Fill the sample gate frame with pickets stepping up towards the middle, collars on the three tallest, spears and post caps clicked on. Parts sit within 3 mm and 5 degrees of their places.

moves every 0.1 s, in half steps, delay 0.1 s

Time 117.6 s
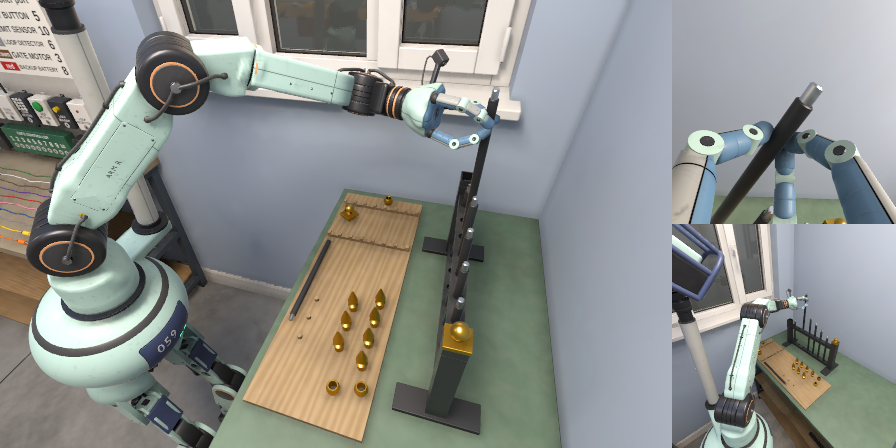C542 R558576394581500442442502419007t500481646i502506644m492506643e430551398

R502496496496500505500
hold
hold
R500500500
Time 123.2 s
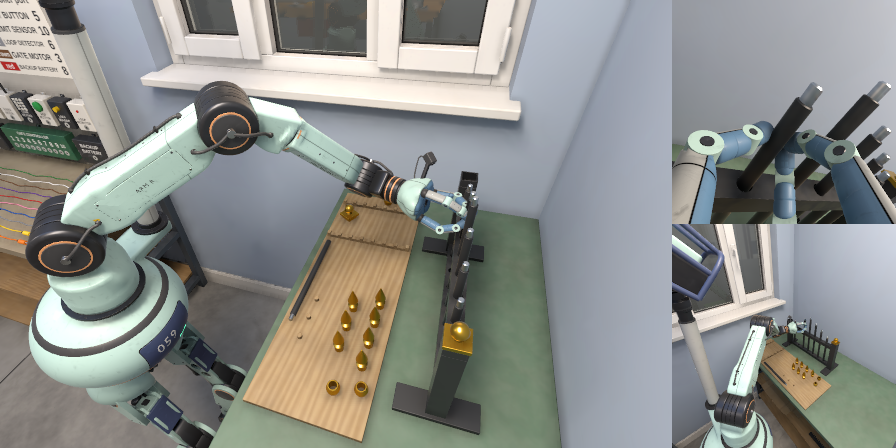C542 R559628394581501442442496419008t500481646i502506644m491506643e445573403

Rt500496500i503502500m497502500
Rt500496499i504502499
Rt500497500
Rt500501500
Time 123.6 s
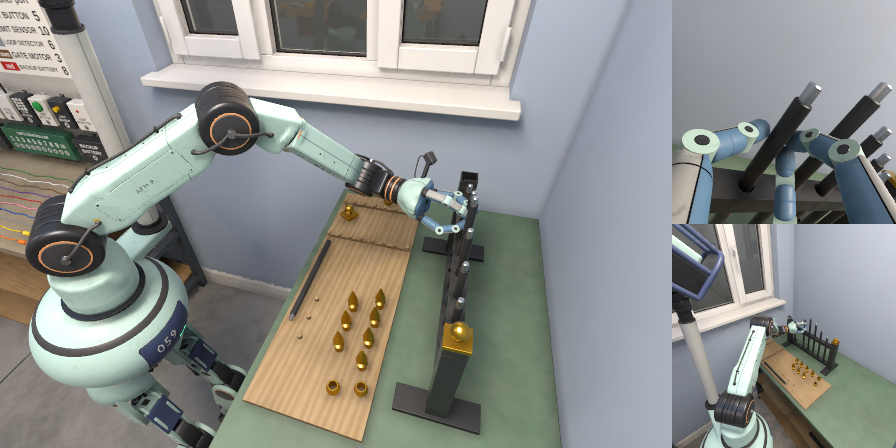C542 R559628394581501442442496419015t500476646i505508645m489508643e445573403

Rt500503500i501500500
hold
hold
R492498507
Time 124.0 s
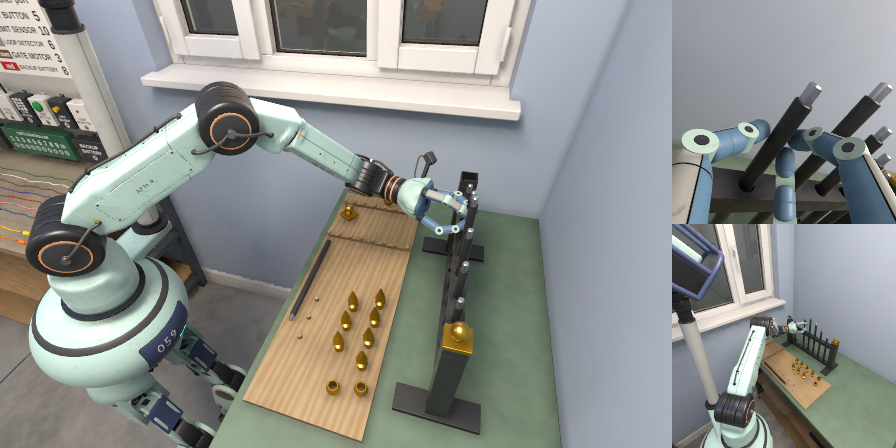C542 R559628394581501442442496419016t500478646i507509644m488508643e445573403

R480494514
R465490524
R453488531504502502500i503501500m499500500
R435496528514506513500i510503501m496501501
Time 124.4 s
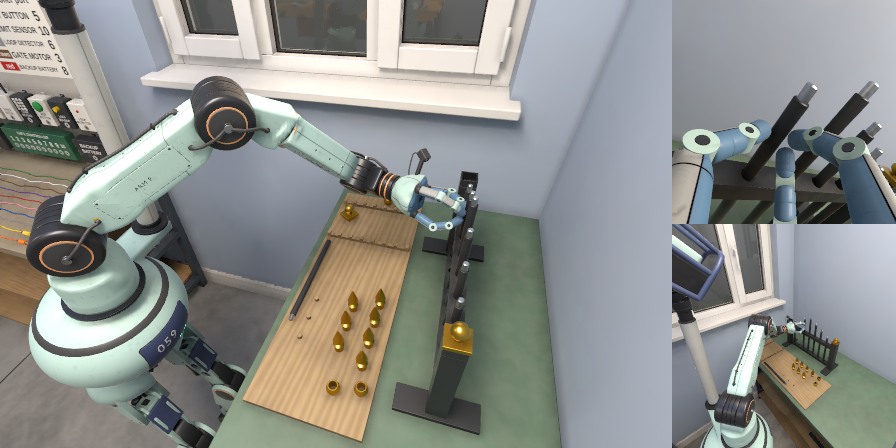C542 R555627397581501442442496419016t500478646i507509645m488508643e443570405

R421508519526512522500i511503502m494502503
R406526505540518530500t500499501i509502502
R395544493551522538500i505501501m496502502
R390554484557524539500i503500501
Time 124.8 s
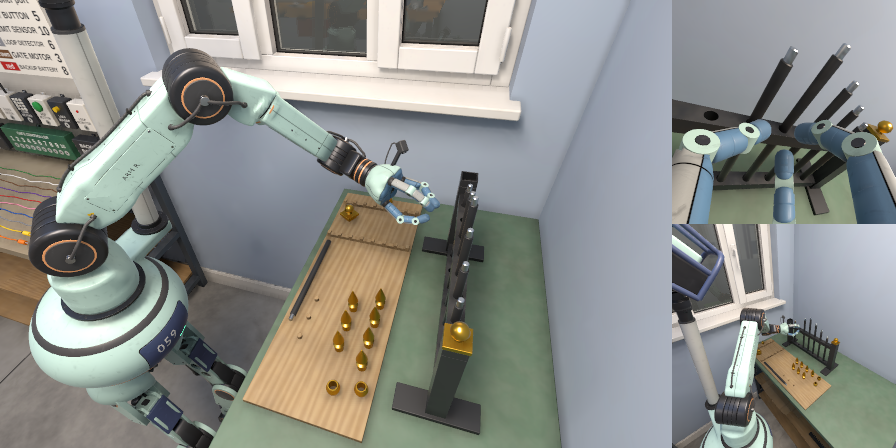C542 R538629401575523438436502423025t500478646i516511646m483510646e434558406

R391558482558528538500
R392560481557532536500m499501500
R391562479560536533500
R392562481560540528500
